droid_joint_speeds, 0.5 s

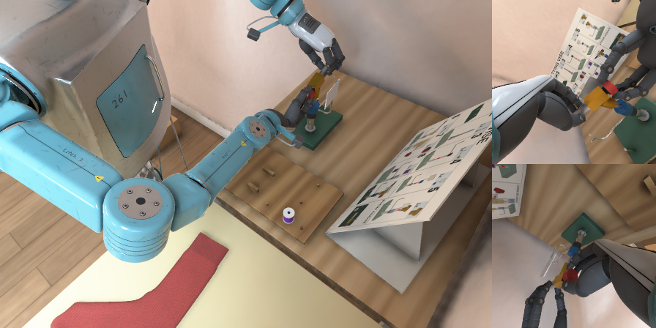R joints 87 19 -104 95 19 -6 -110, 516 148 956, 37 89 28, -7 33 -94, 22, tips 15 27 124, 24 63 125, 6 65 125. L joints 122 56 -117 126 41 -57 58, 544 220 990, 33 21 -92, -87 44 -21, 12, tips 16 -32 124, 25 -59 126, 6 -59 125. Torso joints 260. Base. Camera 607 -470 1507, -24 56 -79, 95 31 -7

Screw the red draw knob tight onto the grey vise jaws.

[0.04, -0.36, -0.48, -1.02, 0.45, 1.95, 1.40, 0.93, 0.002, 0.002, 0.000, 0.000, -0.002, -0.001, 0.001, -0.003, -0.002, 0.00, 0.00, 0.00, 0.00, 0.00, 0.00, 0.00, 1.00, 0.000, 0.000, 0.000, 0.000, 0.000, 0.000, 0.000, 0.000, 0.000, 0.000, 0.000, 0.000, 0.000]
